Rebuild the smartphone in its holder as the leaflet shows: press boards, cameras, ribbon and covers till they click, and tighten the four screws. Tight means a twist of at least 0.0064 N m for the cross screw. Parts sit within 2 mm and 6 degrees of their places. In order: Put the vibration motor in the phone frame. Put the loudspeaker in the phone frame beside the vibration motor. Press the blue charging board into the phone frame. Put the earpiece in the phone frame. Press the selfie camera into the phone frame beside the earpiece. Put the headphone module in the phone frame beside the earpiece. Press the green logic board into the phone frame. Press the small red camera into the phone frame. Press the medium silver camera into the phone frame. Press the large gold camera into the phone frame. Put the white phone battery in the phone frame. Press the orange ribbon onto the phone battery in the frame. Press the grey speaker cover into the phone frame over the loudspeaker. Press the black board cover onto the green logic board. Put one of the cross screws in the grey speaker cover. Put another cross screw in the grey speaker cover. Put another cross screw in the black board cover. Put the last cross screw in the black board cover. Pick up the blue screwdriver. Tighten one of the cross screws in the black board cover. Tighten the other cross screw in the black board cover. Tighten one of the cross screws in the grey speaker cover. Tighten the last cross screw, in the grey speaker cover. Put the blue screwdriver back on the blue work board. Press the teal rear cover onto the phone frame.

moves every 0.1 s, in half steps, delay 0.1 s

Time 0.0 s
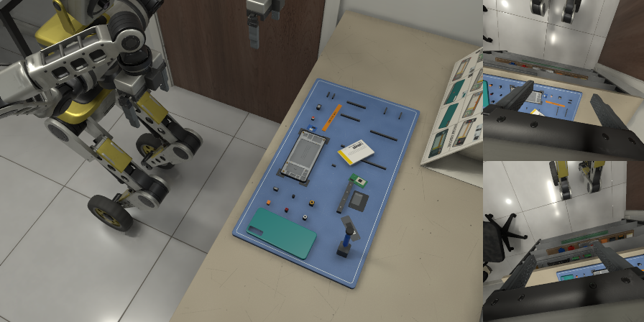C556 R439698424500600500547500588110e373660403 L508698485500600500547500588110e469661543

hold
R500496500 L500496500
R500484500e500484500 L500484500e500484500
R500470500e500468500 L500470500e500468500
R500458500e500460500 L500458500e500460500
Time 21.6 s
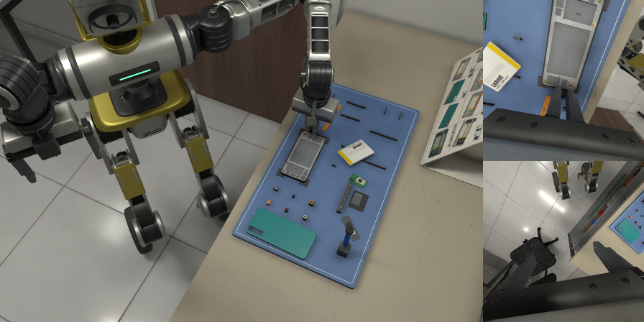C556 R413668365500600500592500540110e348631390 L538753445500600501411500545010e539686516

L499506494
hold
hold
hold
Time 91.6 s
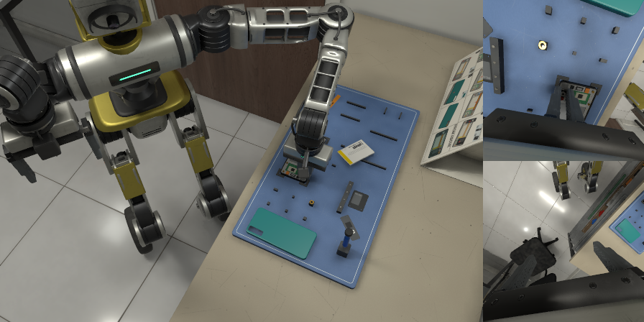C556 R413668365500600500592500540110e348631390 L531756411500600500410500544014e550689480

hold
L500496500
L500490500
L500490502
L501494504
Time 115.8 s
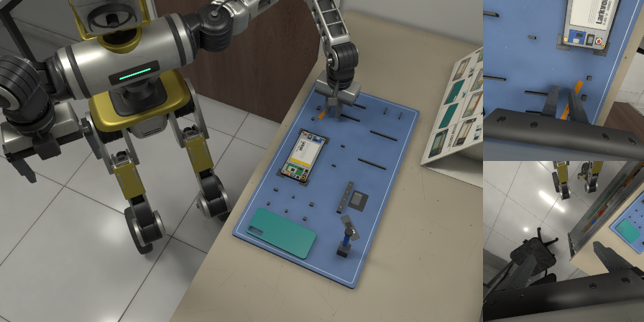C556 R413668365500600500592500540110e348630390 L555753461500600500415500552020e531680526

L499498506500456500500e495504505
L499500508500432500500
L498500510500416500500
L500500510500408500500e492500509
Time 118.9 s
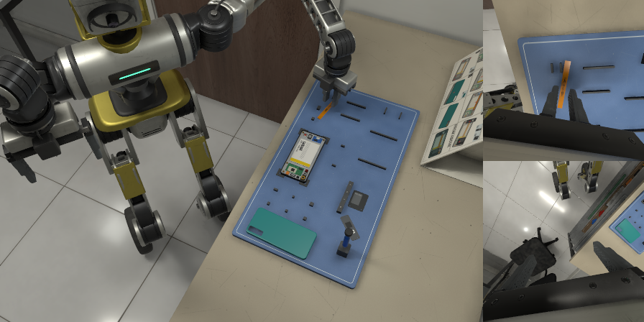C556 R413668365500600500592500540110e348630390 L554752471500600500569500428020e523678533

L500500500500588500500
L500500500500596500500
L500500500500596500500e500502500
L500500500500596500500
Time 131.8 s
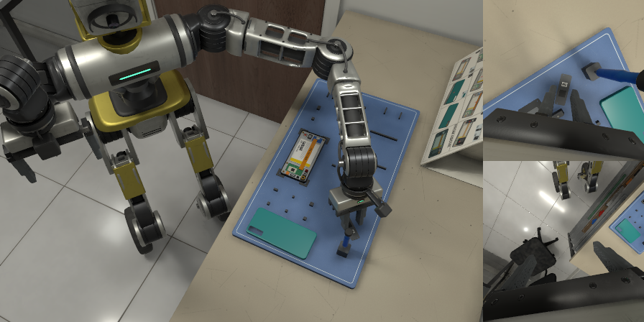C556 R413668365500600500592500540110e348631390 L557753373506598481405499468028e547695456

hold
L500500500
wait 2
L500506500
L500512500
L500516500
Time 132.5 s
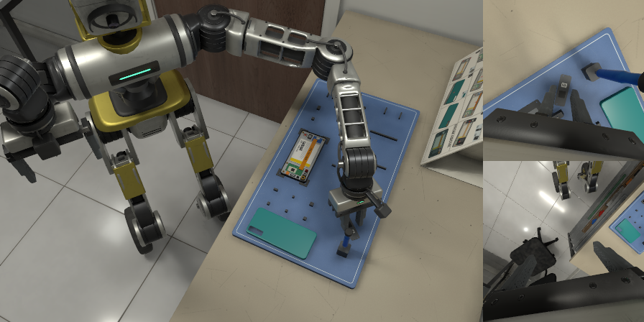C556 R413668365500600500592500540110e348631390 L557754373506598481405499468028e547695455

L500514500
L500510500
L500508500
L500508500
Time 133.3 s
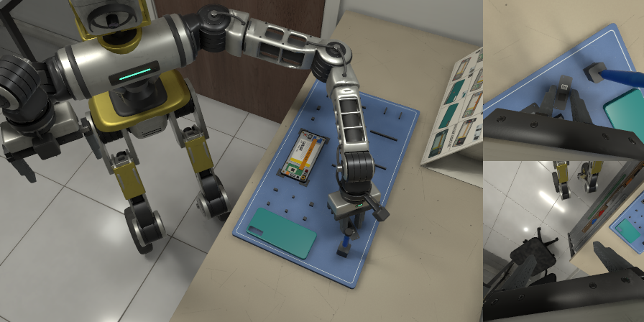C556 R413668365500600500592500540110e348631390 L557757373506598481405500468027e547696455

hold
L500502500500500500497
hold
hold
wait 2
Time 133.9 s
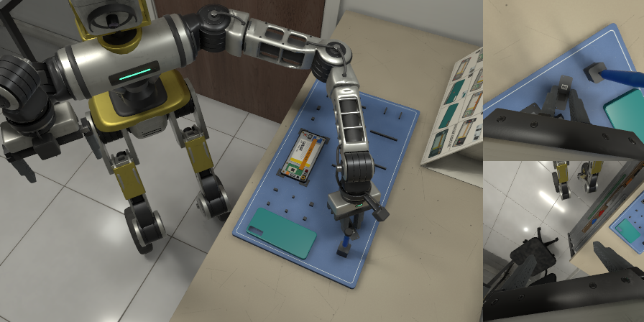C556 R413668365500600500592500540110e348631390 L557757373506598481405500468022e547696455

L500502500500500500496
L500500500500500500509
L500498500
L500496500
L500492500
L500492500500500500497
L500494498500500500496
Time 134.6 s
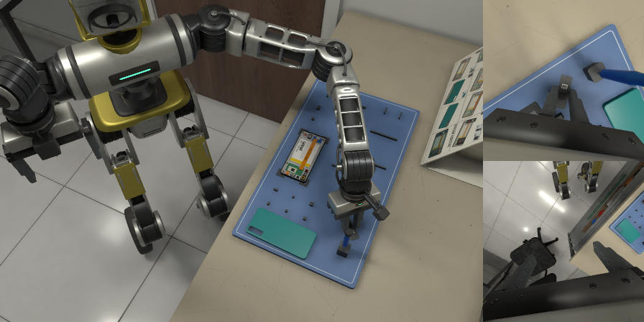C556 R413668365500600500592500540110e348631390 L557756373506598481405500468021e547696455

L500498498
L500500500500500500497
hold
L500500500500500500497
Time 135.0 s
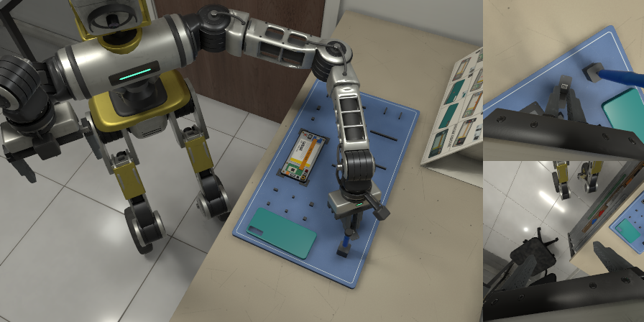C556 R413668365500600500592500540110e348631390 L557756373506598481405500468015e547696455

hold
L500500500500500500497
hold
L500500500500500500521
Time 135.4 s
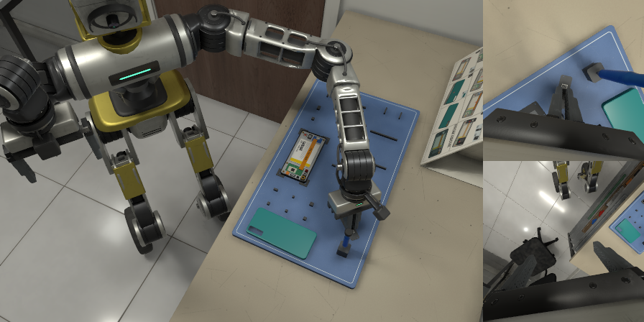C556 R413668365500600500592500540110e348631390 L557756373506598481405500468007e547696455

L500502500
L500502500498500500500
L500502500
hold
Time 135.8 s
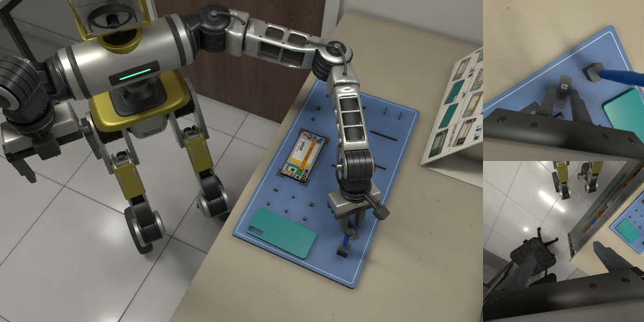C556 R413668365500600500592500540110e348631390 L557756373506598480405500468028e547696455

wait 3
L500504500
L500506500
L500508500
L500506500
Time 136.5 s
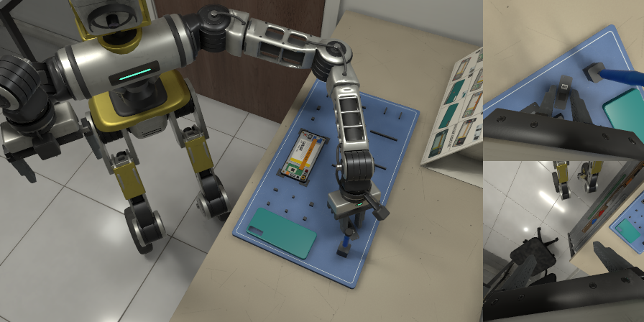C556 R413668365500600500592500540110e348631390 L557757373506598480405500468028e547696456

hold
L500502500500500500497
hold
L500502500500500500497
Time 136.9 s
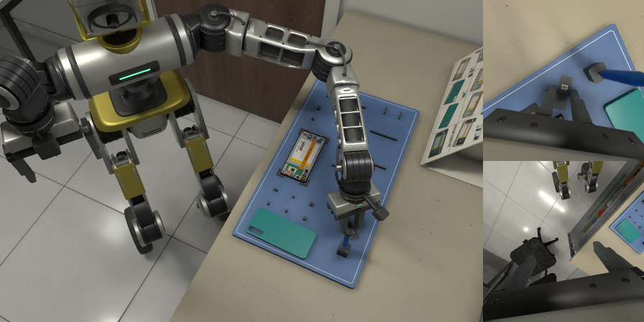C556 R413668365500600500592500540110e348631390 L557757373507598480405500468025e547696456

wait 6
L500500500
L500498500
L500496498
L500492498
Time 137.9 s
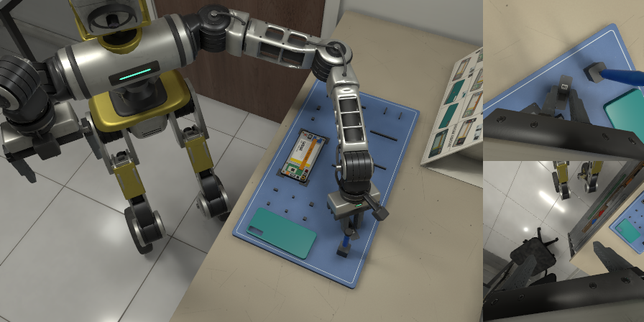C556 R413668365500600500592500540110e348631390 L557757373507598480405500468023e547696456

L500492500500500500497
L500494500500500500496
L500498500
L500500500500500500497
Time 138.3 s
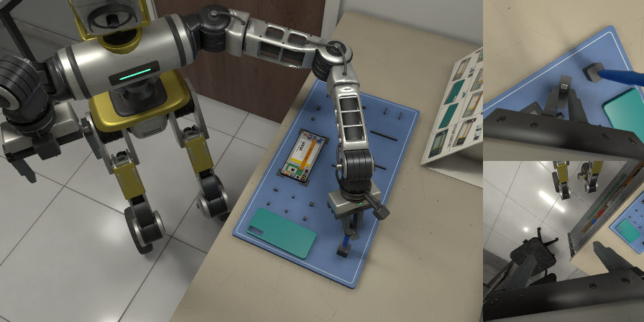C556 R413668365500600500592500540110e348631390 L557756373507598480405500468018e547696456

hold
L500500500500500500497
hold
L500500500500500500497
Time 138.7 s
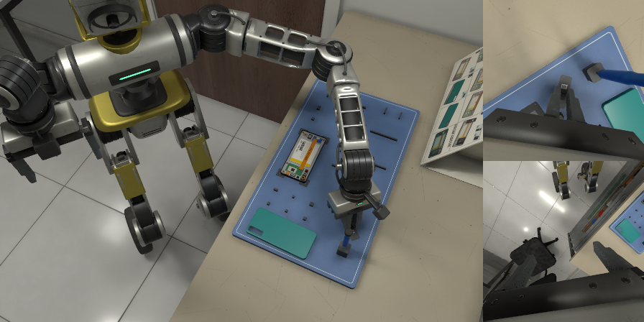C556 R413668365500600500592500540110e348631390 L557756373507598480405500468012e547696456

hold
L500500500500500500497
L500500500500500500520
L500502500
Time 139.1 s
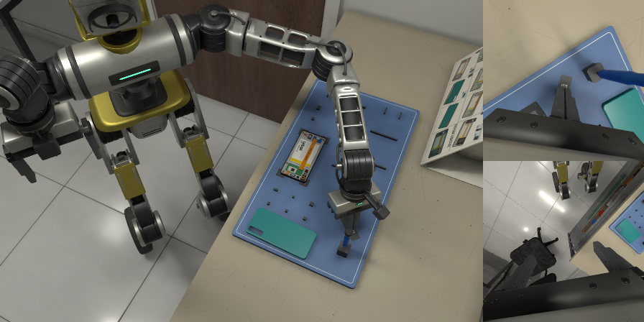C556 R413668365500600500592500540110e348631390 L557756373507598480405500468001e547696456

hold
L500502500
hold
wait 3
L500504500
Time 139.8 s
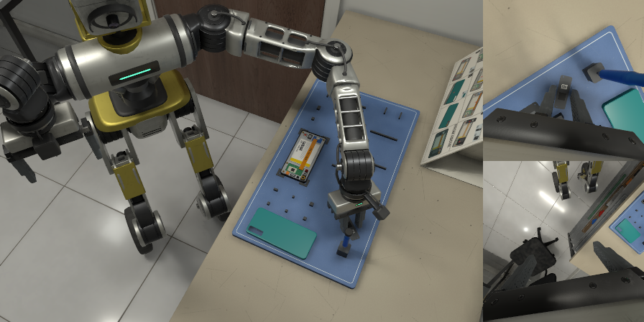C556 R413668365500600500592500540110e348631390 L557756373507598480405500468028e547696456

L500506500
L500508500
L500506500
hold
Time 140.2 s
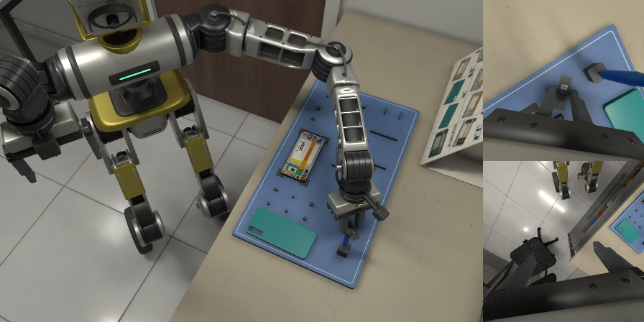C556 R413668365500600500592500540110e348631390 L557757373507598480405500468028e547696455

L500502500500500500497
hold
L500502500500500500497
hold
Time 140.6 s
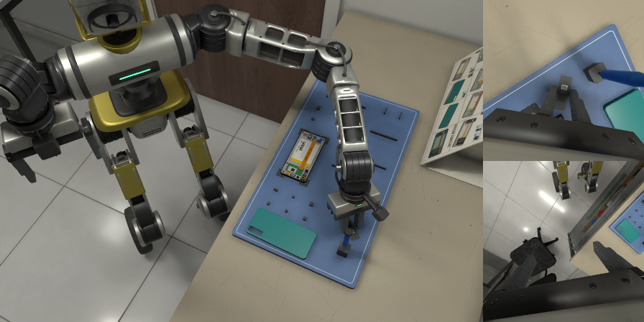C556 R413668365500600500592500540110e348631390 L557757373507598480405500468026e547697455

L500502500500500500497
hold
hold
L500502500500500500496
L500502500500500500509
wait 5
L502500500
L502498500
L500496500
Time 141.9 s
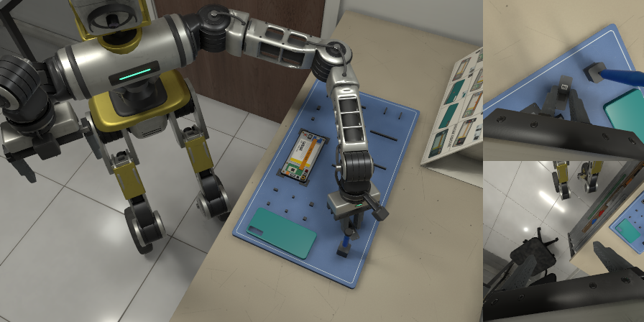C556 R413668365500600500592500540110e348631390 L557757373507598480405500468023e547697456

L500492500
L500492500500500500497
hold
hold
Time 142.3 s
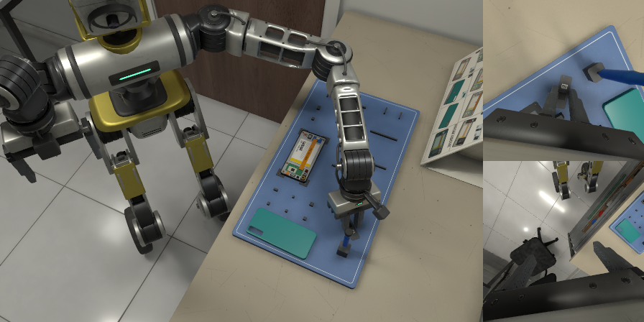C556 R413668365500600500592500540110e348631390 L557756373507598480405500468018e547696456

L500500498500500500497
hold
L500500500500500500497
L500500500
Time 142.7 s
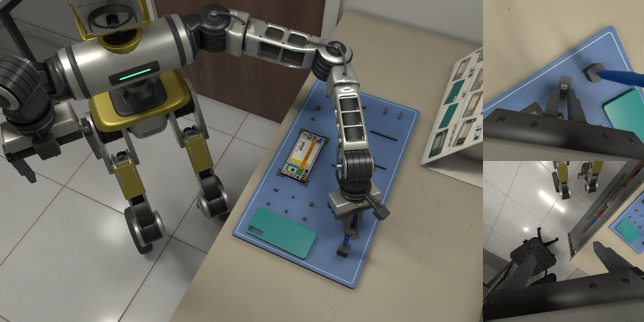C556 R413668365500600500592500540110e348631390 L557756373507598480405500468012e547696455

L500500500500500500497
hold
L500500500500500500520
hold
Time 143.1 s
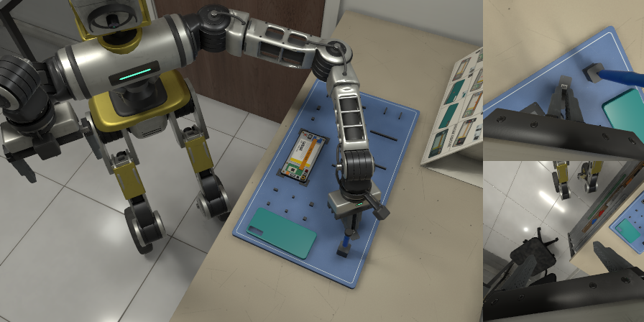C556 R413668365500600500592500540110e348631390 L557756373507598480405500468009e547696455

hold
L500502500
hold
hold
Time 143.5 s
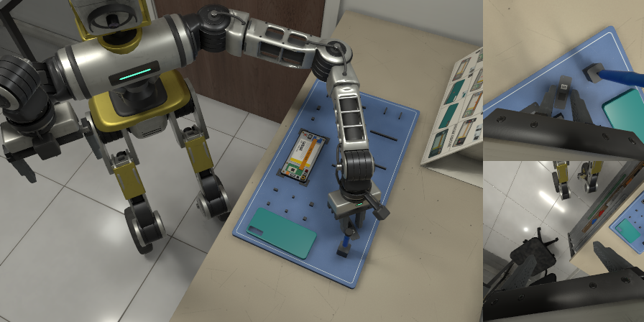C556 R413668365500600500592500540110e348631390 L557756373507598480405500468029e547696455

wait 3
L497488504
L497478506
L499484504
L500496502
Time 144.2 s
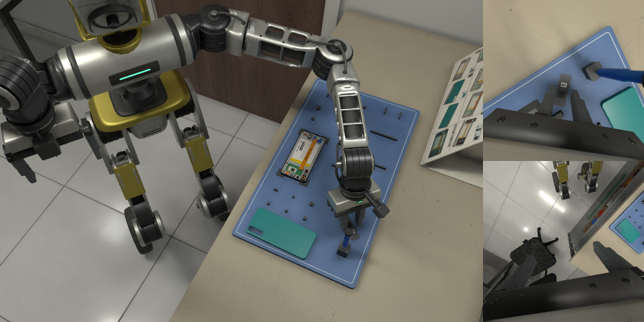C556 R413668365500600500592500540110e348631390 L556754373507598480405500468029e547695456

hold
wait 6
L500506498
L503512496
L503514496
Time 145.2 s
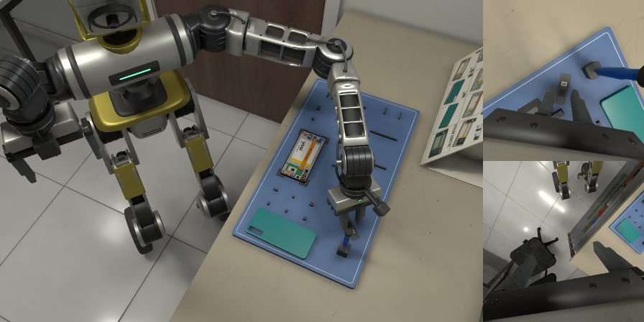C556 R413668365500600500592500540110e348631390 L556754374507598480405500468029e547695456

L501514496
L500510498
L500508500
L500506500
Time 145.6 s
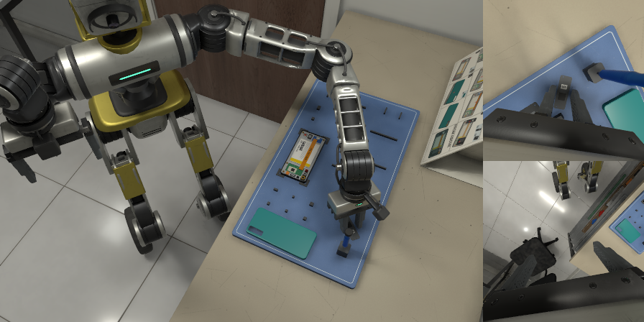C556 R413668365500600500592500540110e348631390 L557756373507598480405500468029e547696455

L500506500
hold
L500502500500500500497
hold
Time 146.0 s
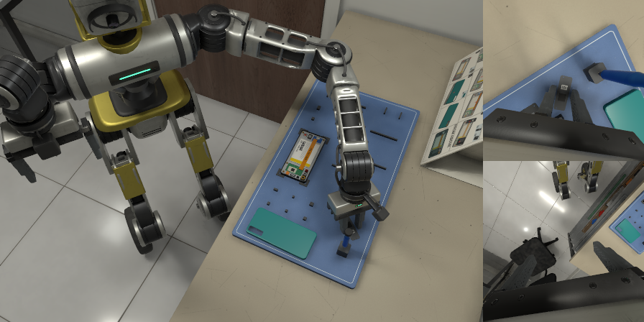C556 R413668365500600500592500540110e348631390 L557757373507598480405500468029e547697455

hold
L500502500502500500497
hold
L500502500500500500497
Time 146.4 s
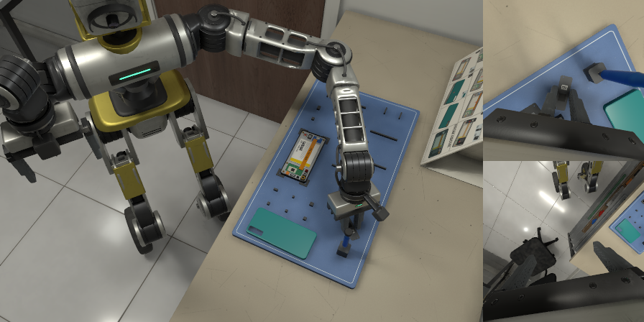C556 R413668365500600500592500540110e348631390 L557757373507598480405500468023e547697455

hold
hold
L502502500500500500496
L502502500500500500509
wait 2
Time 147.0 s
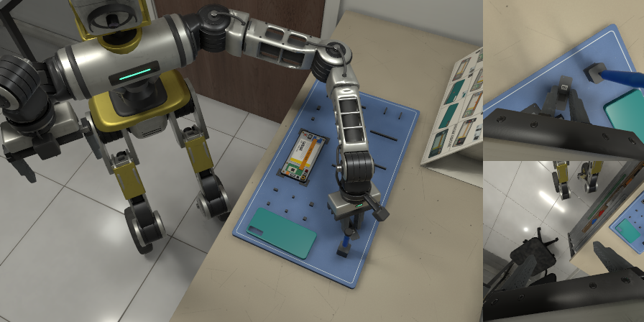C556 R413668365500600500592500540110e348631390 L557757373507598480405500468023e547697455

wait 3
L500500500
L500498500
L500496500
L500492500
L500492500500500500497
L500494500
L500498500500500500497
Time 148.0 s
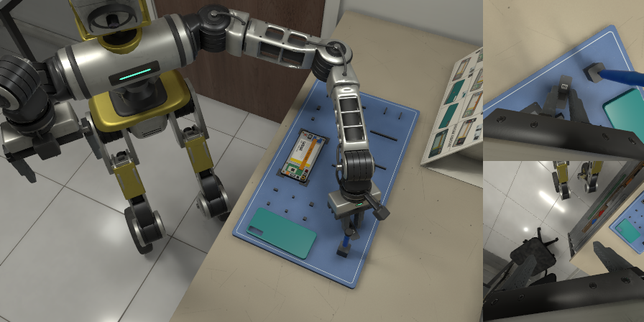C556 R413668365500600500592500540110e348631390 L557756373507598480405500468018e547696455

hold
L500500498500500500497
hold
L500500500500500500497
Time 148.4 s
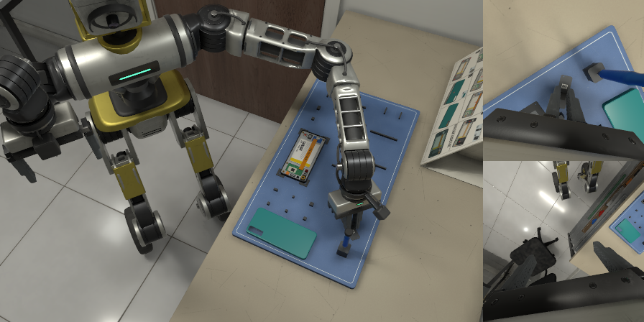C556 R413668365500600500592500540110e348631390 L557756373507598480405500468012e547696455

hold
L500500500500500500497
L500500500500500500520
hold
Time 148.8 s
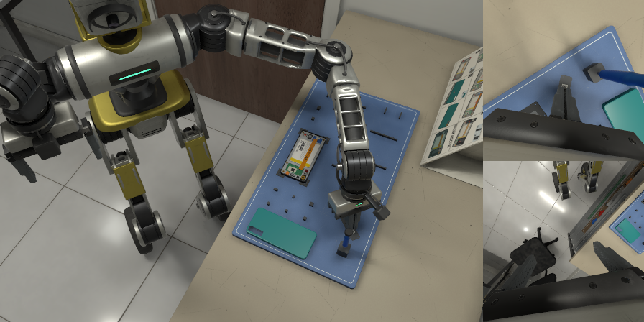C556 R413668365500600500592500540110e348631390 L557756373507598480405500468002e547696455

L500502500
hold
hold
hold
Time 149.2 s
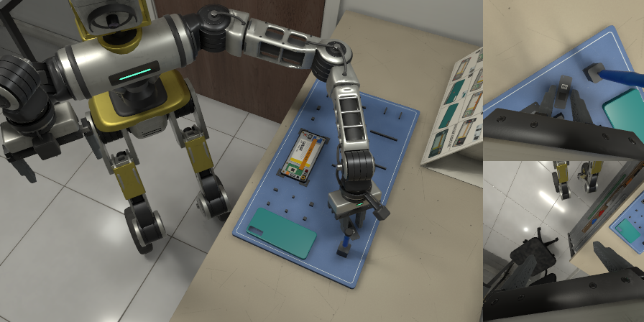C556 R413668365500600500592500540110e348631390 L557756373507598480405500468029e547696455

L500504500
L500506500
L500508500
L500506500
hold
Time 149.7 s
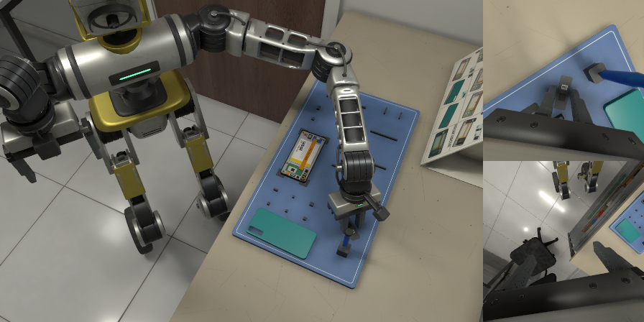C556 R413668365500600500592500540110e348631390 L557757373507598480405500468029e547697455

L500502500500500500497
hold
L500502500500500500497
hold
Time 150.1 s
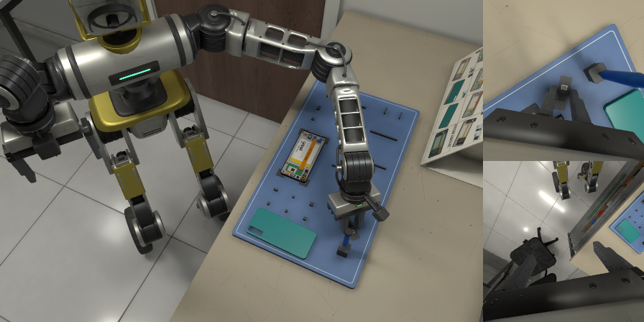C556 R413668365500600500592500540110e348631390 L557757373507598480405500468026e547697455

L500502500500500500497
hold
hold
L500502500500500500496
L500502500500500500509
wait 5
L500500500
L500498500
L502496500
L500492500
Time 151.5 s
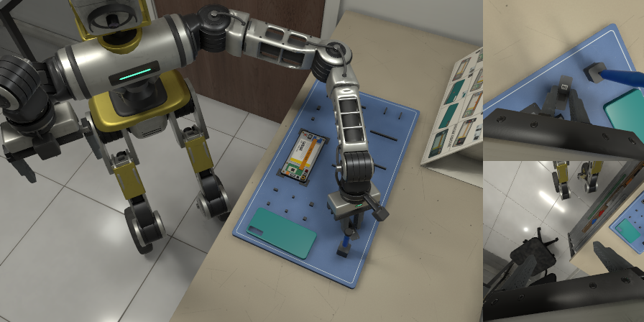C556 R413668365500600500592500540110e348631390 L557757373507598480405500468023e547697455

L500492500500500500497
L500494498
L500498498500500500497
hold
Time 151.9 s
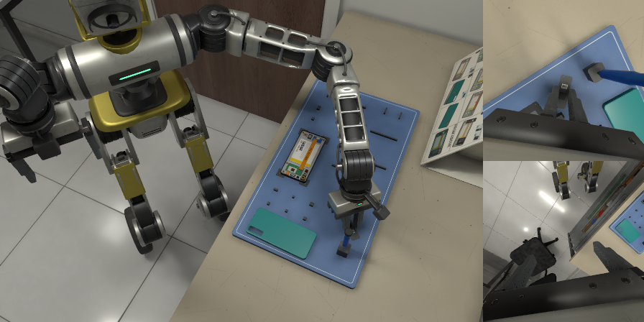C556 R413668365500600500592500540110e348631390 L557756373507598480405500468018e547696455

L500500500500500500497
hold
L500500500500500500497
hold
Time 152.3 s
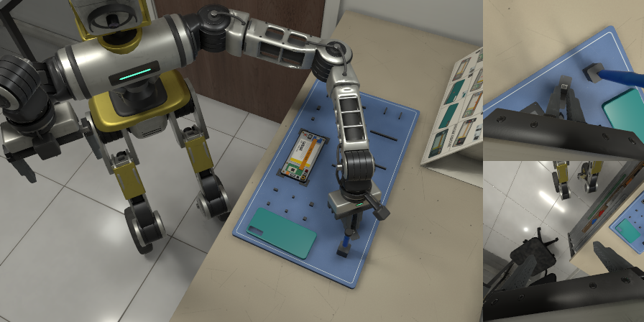C556 R413668365500600500592500540110e348631390 L557756373507598480405500468012e547696455

L500500500500500500520
hold
L500502500
hold
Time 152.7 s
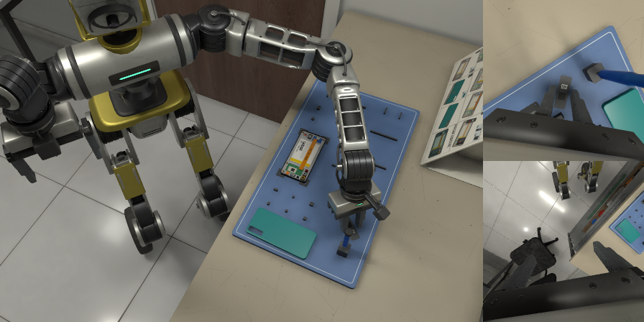C556 R413668365500600500592500540110e348631390 L557756373507598480405500468029e547696455

hold
hold
L500504500
L500506500
L500508500
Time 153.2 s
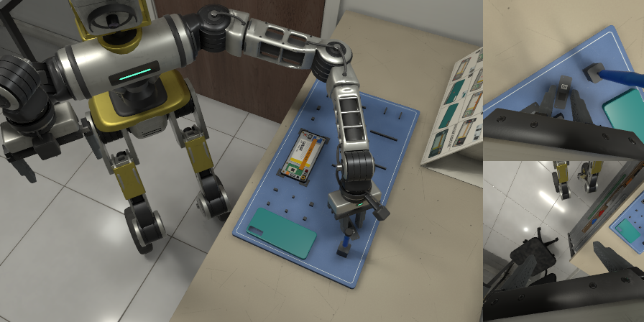C556 R413668365500600500592500540110e348631390 L557756373507598480405500468029e547696455

L500506500
hold
L500502500500500500497
hold
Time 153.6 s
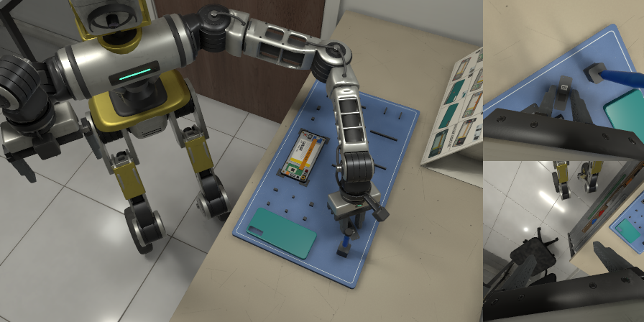C556 R413668365500600500592500540110e348631390 L557757373507598480405500468029e546697455

L500502500500500500497
hold
L500502500500500500497
hold
hold
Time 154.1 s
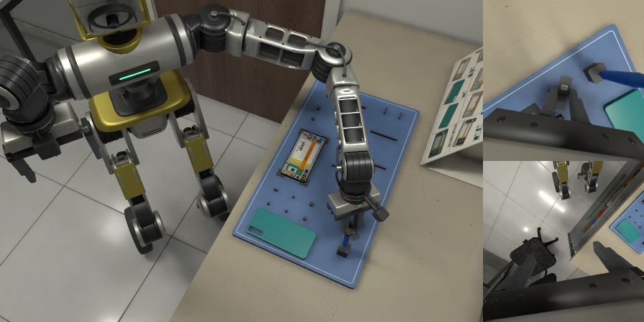C556 R413668365500600500592500540110e348631390 L557757373507598480405500468022e546697455

L502502502500500500496
L502502500500500500509
L500502500
hold
hold
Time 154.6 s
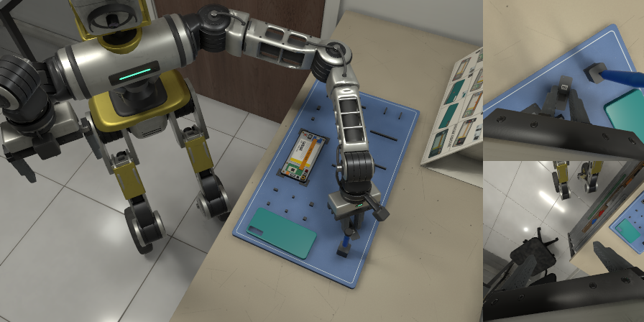C556 R413668365500600500592500540110e348631390 L557757373507598480405500468022e547697455

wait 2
L500500500
L500498500
L500496498
L500492498
L500492500500500500497
L500494500
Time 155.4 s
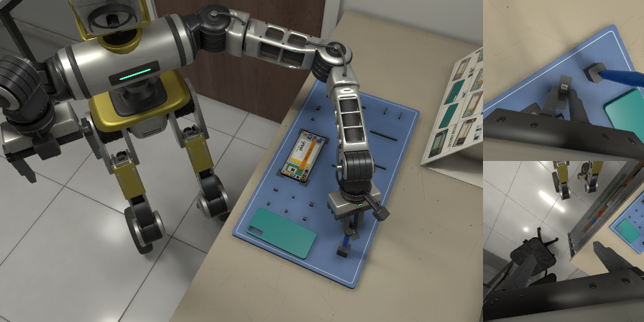C556 R413668365500600500592500540110e348631390 L557757373507598480405500468021e547696455

hold
L500500500500500500497
L500500500
L500500500500500500497
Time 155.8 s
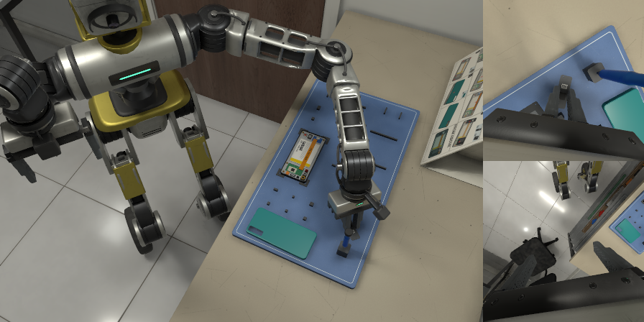C556 R413668365500600500592500540110e348631390 L557756373507598480405500468015e547696455

hold
L500500500500500500497
hold
L500500500500500500520
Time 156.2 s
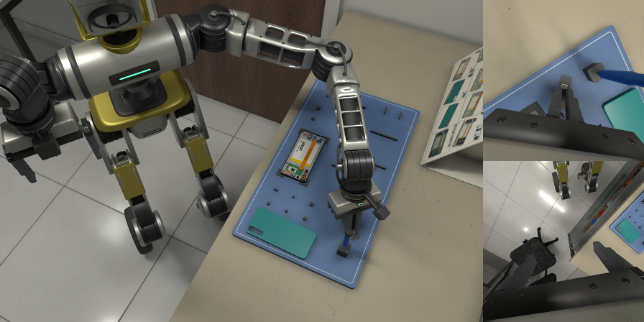C556 R413668365500600500592500540110e348631390 L557756373507598480405500468009e547696455

hold
L500502500
hold
hold
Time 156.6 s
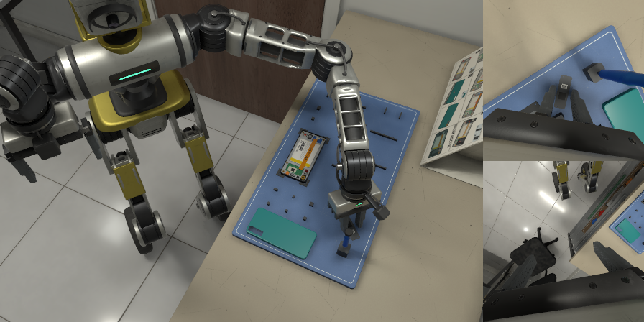C556 R413668365500600500592500540110e348631390 L557756373507598480405500468029e547696455

L500498500
L498488502
L497480504
L499486504
